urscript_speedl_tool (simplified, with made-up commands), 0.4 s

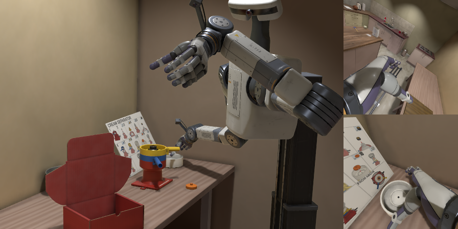R 26 650 2492, -60 79 14, 19 -3 98, 96, tips 15 -36 106, 21 130 107, 4 131 108, -13 131 104, -31 125 83. L -19 97 1116, -84 46 -29, -33 -1 94, 96, tips 15 12 123, 21 -106 124, 4 -106 125, -13 -107 122, -28 -104 102. Base. Camera 723, 1 18 98, 100 -3 0

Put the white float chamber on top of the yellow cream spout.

right: speedl(in_tool([-0.004, -0.003, 0.040, 0.00, 0.00, 0.00]), a=5)
right: rq_move(0)
right: set_thumb([0.000, 0.005, 0.006])
right: set_index([0.000, -0.006, 0.004])
right: set_middle([0.000, -0.003, 0.003])
right: set_ring([0.000, -0.008, 0.008])
right: set_little([0.002, -0.005, 0.006])
left: speedl(in_tool([0.000, 0.000, 0.000, 0.00, 0.00, 0.00]), a=5)
left: rq_move(0)
left: set_thumb([0.000, 0.000, 0.000])
left: set_index([0.000, 0.000, 0.000])
left: set_middle([0.000, 0.000, 0.000])
left: set_ring([0.000, 0.000, 0.000])
left: set_little([0.000, 0.000, 0.000])
set_base([0.000, 0.000, 0.000])
